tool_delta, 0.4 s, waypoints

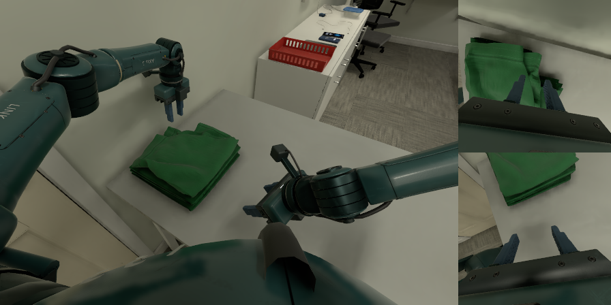R 70 425 235, -41 82 40, 70 0 71, 67. L -187 434 566, -11 99 -4, 52 9 85, 38. Base. Head 12 48. Camera 1356, 0 74 67, 100 0 0

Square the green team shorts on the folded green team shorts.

R500500500 L509476521489509496498 B500500500 E500500
